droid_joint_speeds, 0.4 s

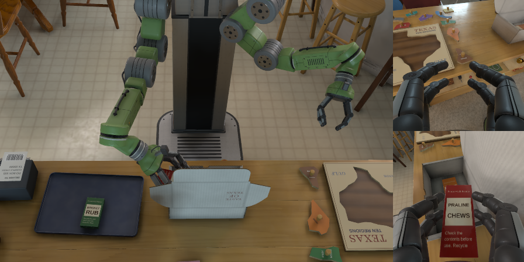R joints 11 19 69 16 91 -118 53, 652 -107 123, 20 75 -63, 97 -26 0, 46, tips 18 -31 147, 18 31 147, -18 34 147, -18 -34 147. L joints 61 -36 86 70 99 -123 72, 440 417 128, 78 -29 -56, -35 -94 0, 36, tips 18 26 147, 18 -26 147, -18 -26 147, -18 26 147. Torso joints 582. Base. Camera 1335 -118 1216, -62 5 -78, 3 100 4

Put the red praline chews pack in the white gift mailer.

[-0.33, 0.51, -0.48, -0.17, 0.07, -0.08, -0.17, 0.63, 0.000, 0.000, 0.000, 0.000, 0.000, 0.000, 0.000, -0.005, -0.001, 0.000, 0.005, -0.001, 0.00, -0.02, 0.02, -0.01, 0.00, 0.01, -0.01, 0.72, 0.000, 0.000, 0.000, 0.000, 0.000, 0.000, 0.000, 0.000, 0.000, 0.000, 0.000, 0.000, 0.001, 0.000, 0.000, 0.000]
